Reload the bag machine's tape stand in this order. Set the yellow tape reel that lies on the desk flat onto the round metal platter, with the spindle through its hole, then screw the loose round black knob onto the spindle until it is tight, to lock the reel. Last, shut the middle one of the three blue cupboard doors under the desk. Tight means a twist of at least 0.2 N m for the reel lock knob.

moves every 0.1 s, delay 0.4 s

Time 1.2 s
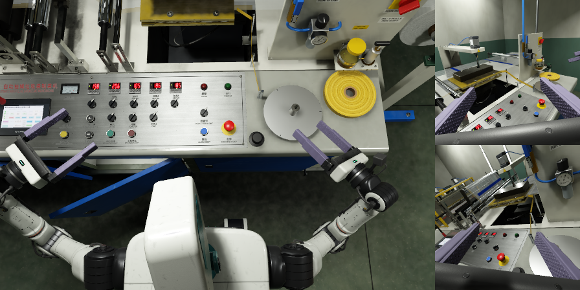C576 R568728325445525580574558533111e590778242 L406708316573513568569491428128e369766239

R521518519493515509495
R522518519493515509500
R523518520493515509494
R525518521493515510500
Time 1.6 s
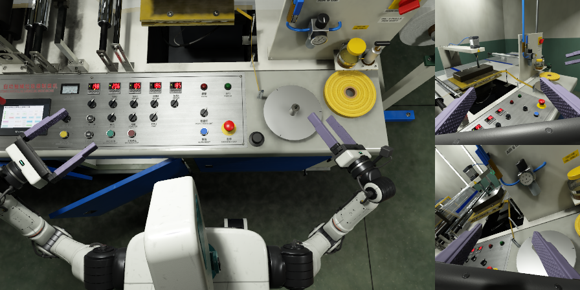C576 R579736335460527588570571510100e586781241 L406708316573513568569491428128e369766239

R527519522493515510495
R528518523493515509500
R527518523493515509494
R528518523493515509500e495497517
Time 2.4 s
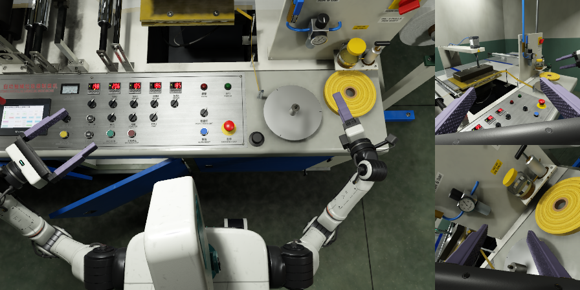C576 R602752354491540591541585467078e583781248 L406708316573513568569491428128e369766239

R527519522493515509495
R527519521493514509500e503488519
R527519521493514509496e512484514
R526517520494514508500e519481510
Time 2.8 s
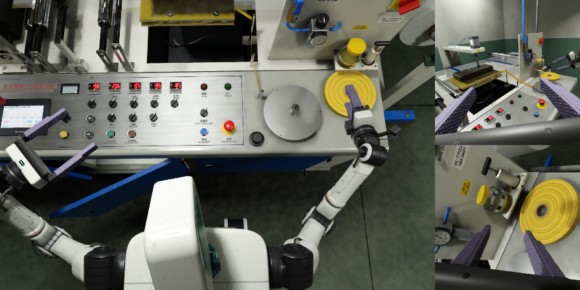C576 R615761365506550586517585449062e582778257 L406708316573513568569491428128e369766239

R524516519494514508500e520480508
R519513514495511506500e516482508
R512509509497507504500e510487505
R506505504499503502500e505494502
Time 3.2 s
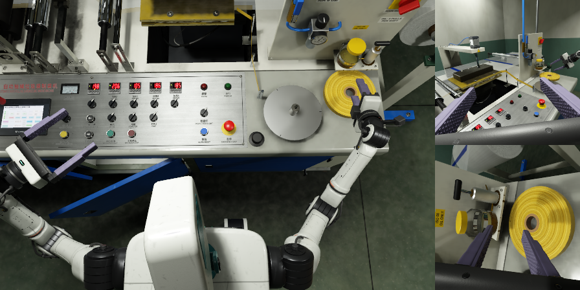C576 R627770374516560578494580440058e587771264 L406708316573513568569491428128e369766239

R502501502500501501497
R500500500500500500497
R500500500500500500500
R500500500500500500497
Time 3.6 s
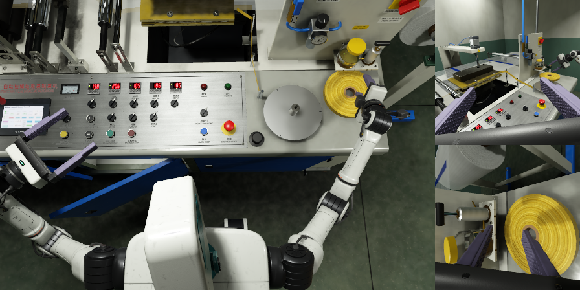C576 R632773377519564574484577438058e592765266 L406708316573513568569491428128e369766239

R500500500
hold
hold
R500501501500499500479
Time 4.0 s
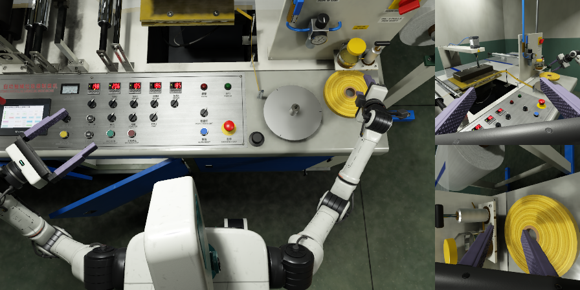C576 R632773378519564574484577438055e592765267 L406708316573513568569491428128e369766239

R498506504500497500500e506497497
R495512507500493500500e510495494
R492519509500490500500e507496496
R491524511500488500500e501498501
R494523508500491500500
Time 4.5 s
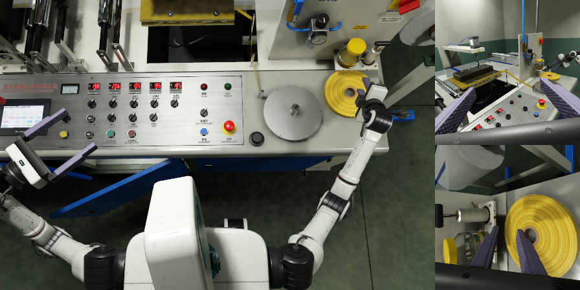C576 R631775379517564575486577437034e593764266 L406708316573513568569491428128e369766239

R497520503
R499516498
R500511493
R500506484
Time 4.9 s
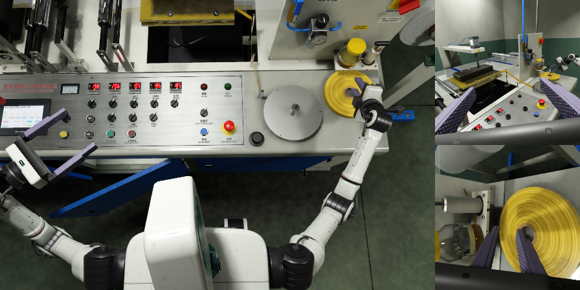C576 R628783382507564576495576436034e594763266 L406708316573513568569491428128e369766239

R501502474
R501502468
R501502466
R500502466
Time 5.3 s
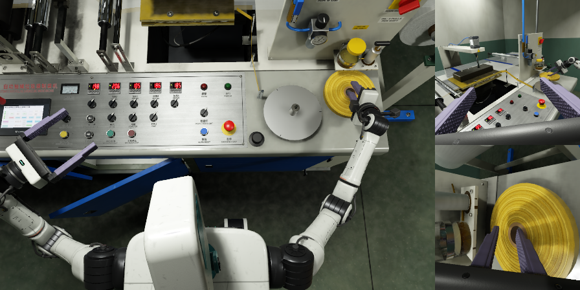C576 R628788379506564577495577436033e594766262 L406708316573513568569491428128e369766239

R501501466
R501501466e500509472
R501501466e498509472
R501502466e498508472
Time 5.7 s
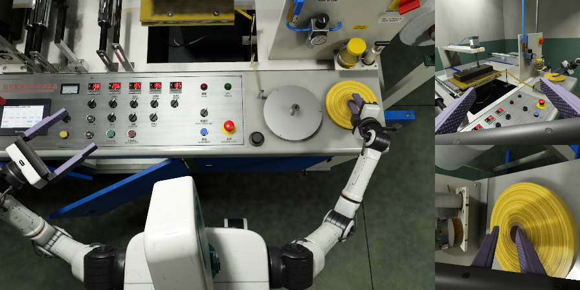C576 R628788363506564577495577436033e596771248 L406708316573513567569491428128e369766239

R501502466
R501502466
R501502468
R500502475
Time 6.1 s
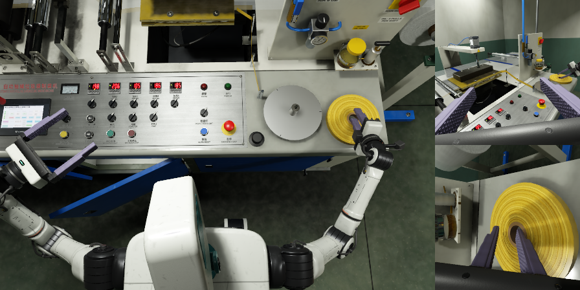C576 R628788350507564577495577436033e596775236 L406708316573513567569491428128e369766239

R500501482
R500501491
R500502497
hold
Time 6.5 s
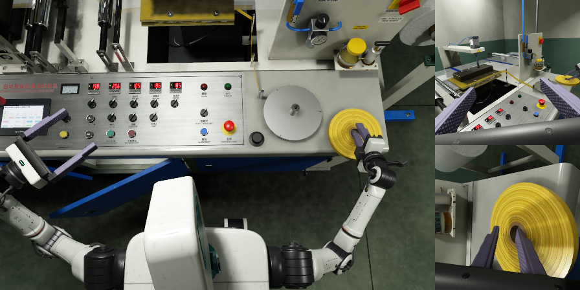C576 R628788337506564577495577436033e594777225 L406708316573513568569491428128e369766239

hold
R500497500
R500491500500500500500
R500484497503500500500
R498482491506500500503
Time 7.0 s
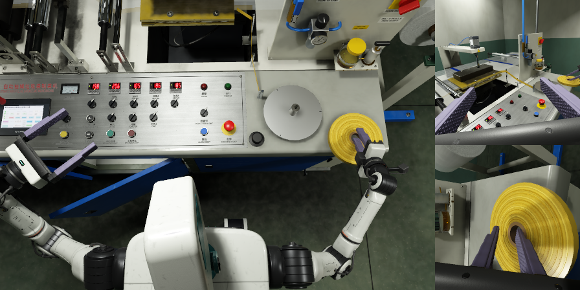C576 R628788335506564576495577436033e593778223 L406708316573513568569491428128e369766239

R496487481511501499500
R495492472515502498505
R495495466517502498500
R495497464518502498500
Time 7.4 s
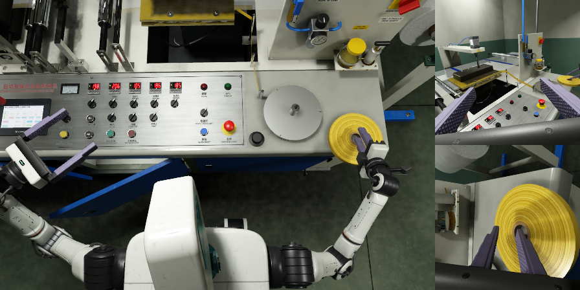C576 R628783333506561579495579439034e593778221 L406708316573513568569491428128e369766239

R495498463519502498500
R495499464518502498507
R496505470517502498500
R498515477516502498507e455506498
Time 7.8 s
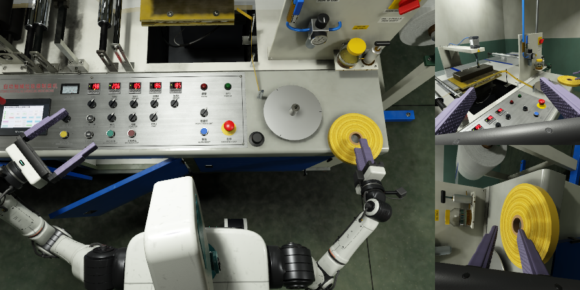C576 R626780319510540591496592460039e574785206 L406708316573513568569491428128e369766239

R499525485514502498500e462507511
R498529492512501498503e475505512
R498524496509500499500e489501504
R499516498506500499500e498499498
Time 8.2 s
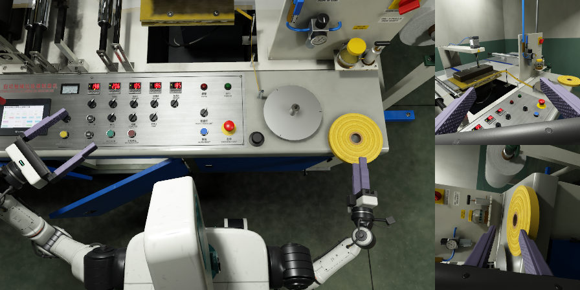C576 R624783305515515598498599485053e553788198 L406708316573513568569491428128e369766239

R500508499e501499497
R500502500500500500500
R500500500
hold
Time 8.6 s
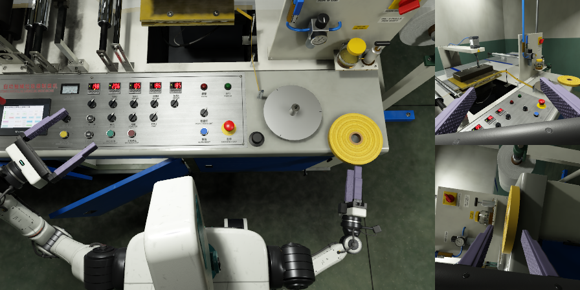C576 R623793303516500599500600500056e546789201 L406708316573513568569491428128e369766239

R500500501500500500496
R501500505
R502500511500500500489
R503500518
R503500522500500500495
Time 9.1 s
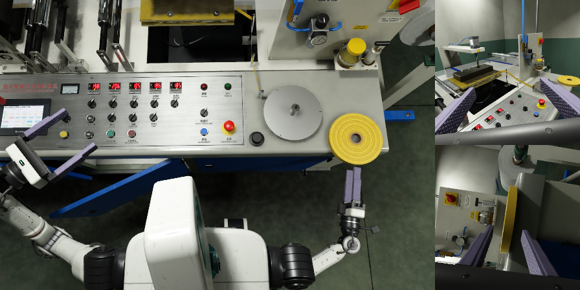C576 R624793302516500599500600500056e546789201 L406708316573513568569491428128e369766239

R503500520
R503500514
R501499507
hold
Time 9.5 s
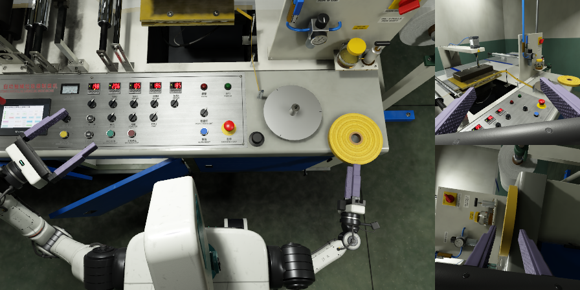C576 R625793308516500599500600500041e550790204 L406708316573513568569491428128e369766239

R500500500
R500500500500500500460
R500500500500500500460
R500500500500500500460
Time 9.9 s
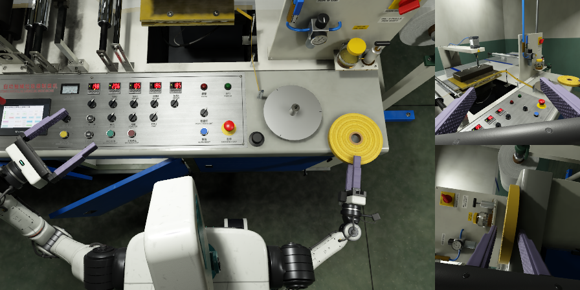C576 R625793313516500599500600500041e551790206 L406708316573513568569491428128e369766239

R500500500500500500463
hold
hold
hold
hold
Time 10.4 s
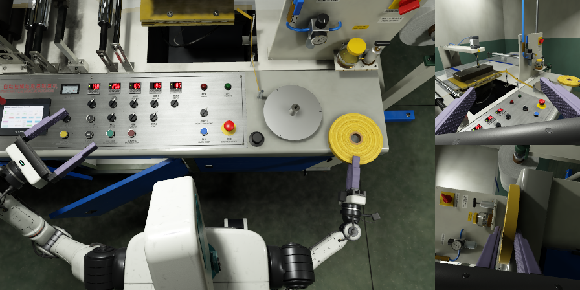C576 R625794313516500599500600500019e551790206 L406708316573513568569491428128e369766239

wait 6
R500495500
R500490500
R498482501
R496476502502498500500
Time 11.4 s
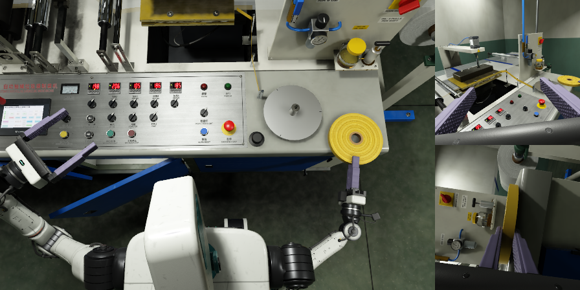C576 R625794314516500599500600500020e551790206 L406708316573513568569491428128e369766239

R489469506503495500500
R481467510503493499500e509499498
R473467515503490499500e511499501
R467469518502487500500e515498503
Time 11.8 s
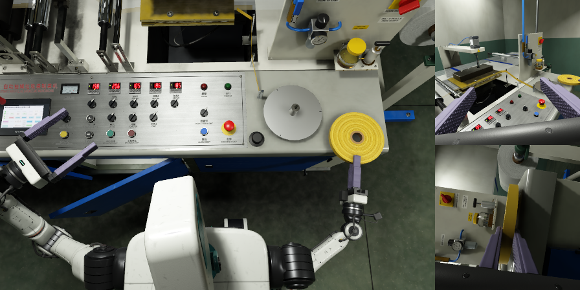C576 R625788314515502599499600498020e553789203 L406708316573513568569491428128e369766239

R463473520502486500500e515499505
R461478520502487500500e512501508
R459485521503488500500
R458490522503489500500
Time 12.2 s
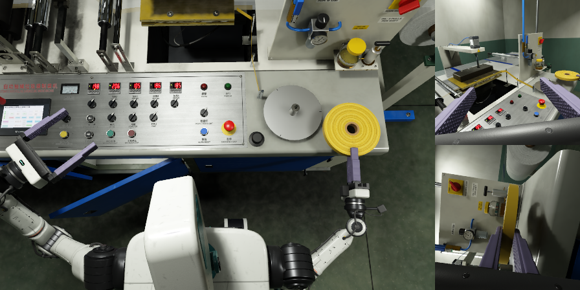C576 R612773321498502600500600498020e560788202 L406708316573513568569491428128e369766239

R459495522502489500500
R460497521502489500500
R463498519502491501500
R467498516502492501500
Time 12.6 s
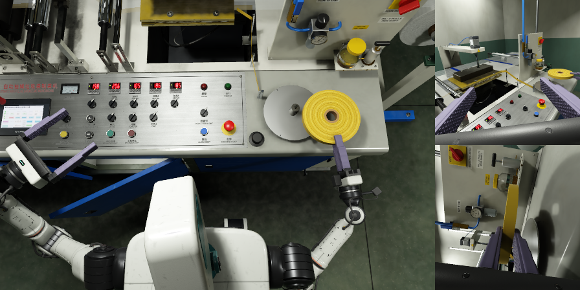C576 R594768331480501598501600499020e565788205 L406708316573513568569491428128e369766239

R476498511502494501500
R486498507
R494498503501499500500
hold
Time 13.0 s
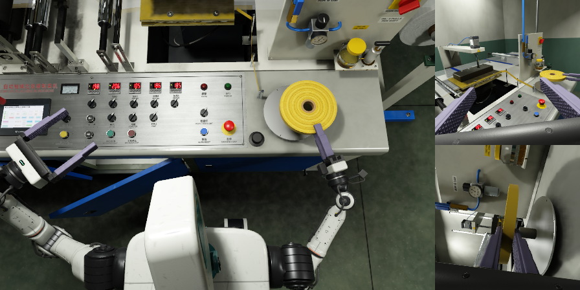C576 R580768338468501595501600499020e567789211 L406708316573513568569491428128e369766239

R500498500502499501500
R500498500503500502500e494502503
Re494502502
hold
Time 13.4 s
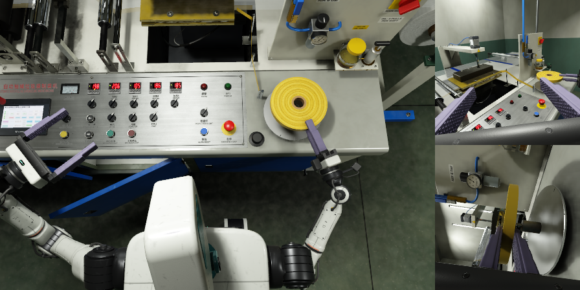C576 R577768340465502594501600499020e568789213 L406708316573513568569491428128e369766239

hold
R499501500
R499505500
R499509499
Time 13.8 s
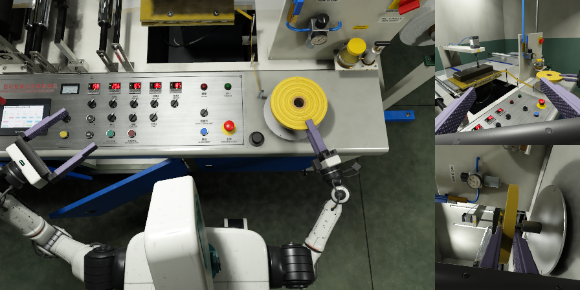C576 R577768340465500594500600500020e567789213 L406708316573513568569491428128e369766239

R500512499
R500513500
R499513500e492502502
R499513500501500500500e492502502
R500514500500500500500e494501501
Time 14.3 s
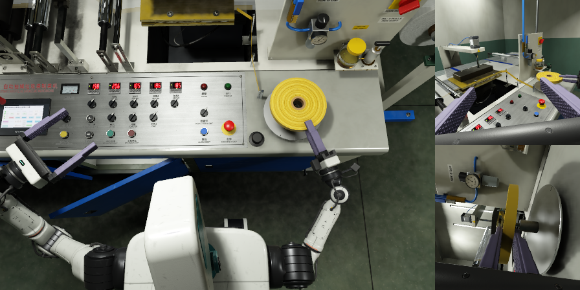C576 R576772340465500594500600500020e565790213 L406708316573513568569491428128e369766239

R500514500499500500500e497500501
R500513499499500500500e497500500
R500510499e497501500
R500506500501500500500e498501501
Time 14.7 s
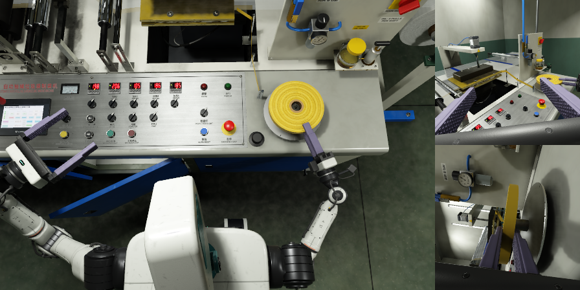C576 R576778340465501594500600499020e563790213 L406708316573513568569491428128e369766239

Re498501501
R500499500501500500500e498500501
Re497501501
hold
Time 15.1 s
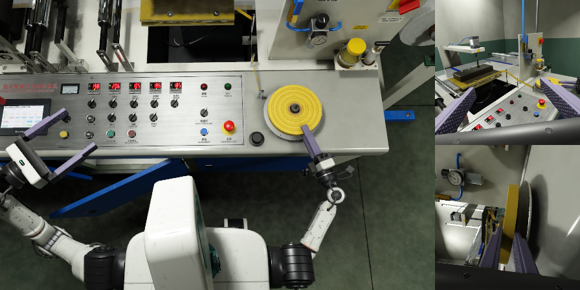C576 R576784340465504593501600496020e563790212 L406708316573513568569491428128e369766239

hold
R500496500
R500496499500500500510
R501496496500500500508
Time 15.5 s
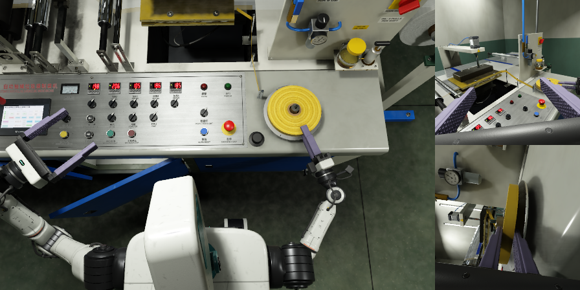C576 R577785340465505593502600495020e563790212 L406708316573513568569491428128e369766239

R502497492
R505497488
R507498482
R506500482
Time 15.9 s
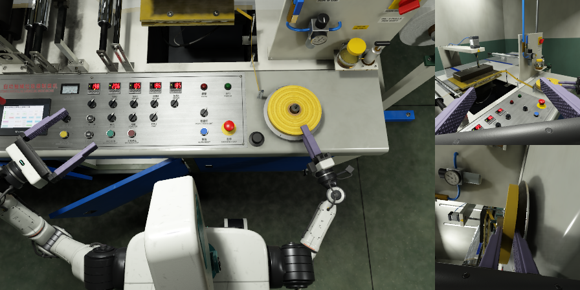C576 R577784340465507593502600494020e564790211 L406708316573513568569491428128e369766239

R506500484e494499491
R505500487e494499493
R503501491
hold
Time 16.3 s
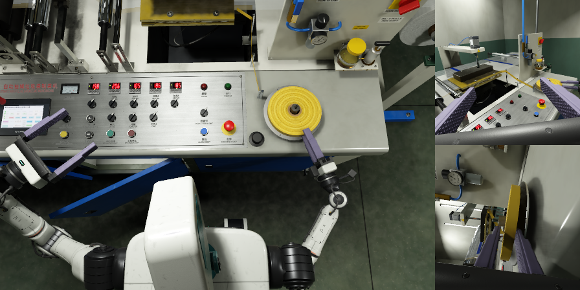C576 R579784334465506593502600495028e563789207 L406708316573513568569491428128e369766239

hold
hold
hold
hold
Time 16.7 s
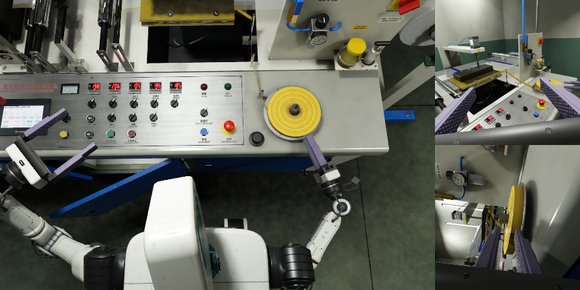C576 R580783330465505593502600495028e562788205 L406708316573513568569491428128e369766239

R500501500
hold
R500501500
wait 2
R499498500500498498500
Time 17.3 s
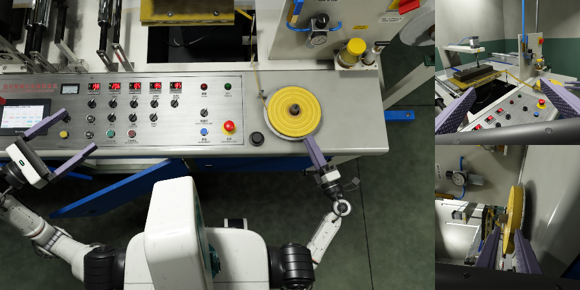C576 R580784330465505593502600495028e562788205 L406708316573513568569491428128e369766239

R498496500500496496505
R496493499499493492500
R494491499498491489509
R493490499498489488500
R492490499498488487513
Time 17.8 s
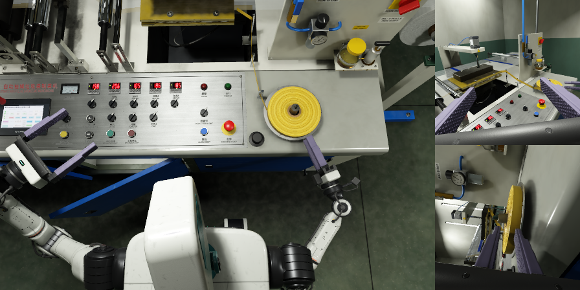C576 R580783330463506593504600495028e564788205 L406708316573513568569491428128e369766239

R491489499498487487500
R491489500498487487504
R490489500498488487500
R490490500498488487503
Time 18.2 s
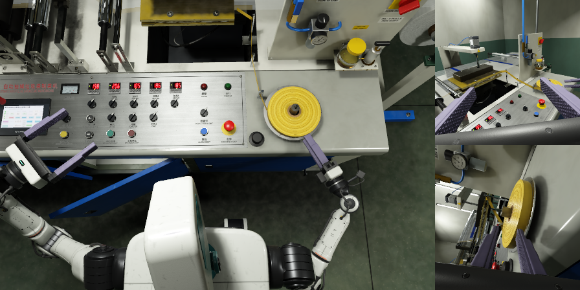C576 R578780329452515586521598494041e576785207 L406708316573513568569491428128e369766239

R489491499498488487500
R489492499498488487504
R489494499498488487500
R489495500498488487504
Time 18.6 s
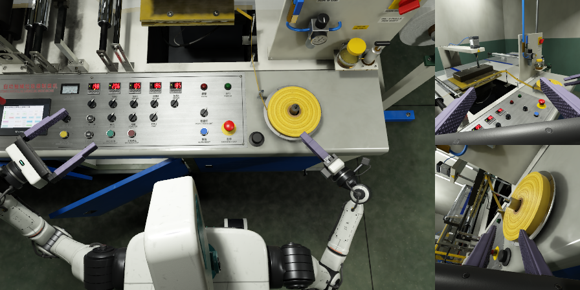C576 R573775329441529575541591497048e590779213 L406708316573513568569491428128e369766239

R489497500498488487500
R489499500498488487504
R488501500498488487500
R488502500498488487500e514482523
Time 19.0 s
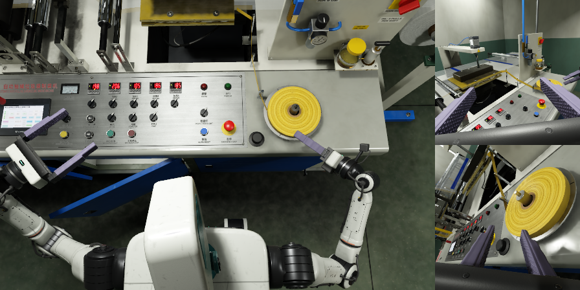C576 R568772329436544563558581503056e601771220 L406708316573513568569491428128e369766239

R488502500498488487500
R488502500498487487500
R488503499498487487500
R488503500498488487503
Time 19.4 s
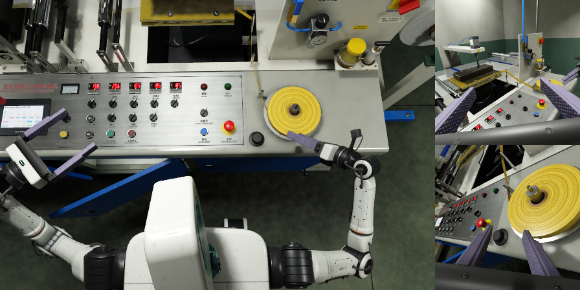C576 R563772329436559549572568512060e608763229 L406708316573513568569491428128e369766239

R487504500498488487500
R487504500498488488500
R488505501498488488500
R487505501498488487500
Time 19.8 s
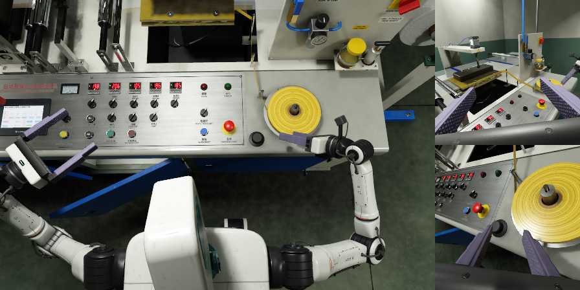C576 R558773329441573535581554525060e613754240 L406708316572513568569491428128e369766239

R487505501498488487500
R487505501498488487500
R486506501498488487500
R486506501499488487500e485495528
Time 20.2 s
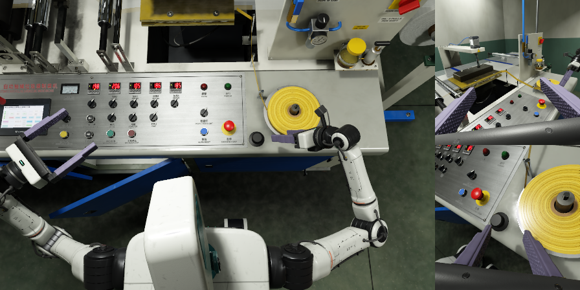C576 R552775329453586521584536540063e611751254 L406708316572513568569491428128e369766239

R486506502499488487500e487490527
R486506502498488487500e486487527
R486506502498488487500e484486527
R486506502498488488500e483485526
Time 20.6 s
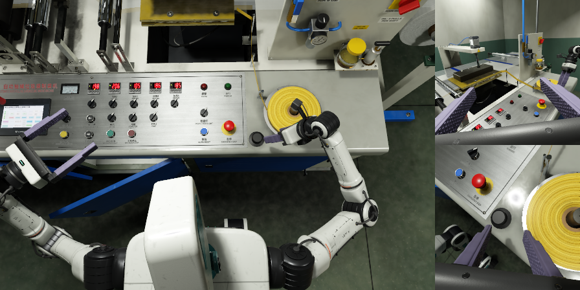C576 R546778330468594511581521555063e604749267 L406708316572513568569491428128e369766239

R486506503498489488500e483485524
R487505503498490489500e482486522
R490504502499492491500e486489516
R494502501500495494500e491492510
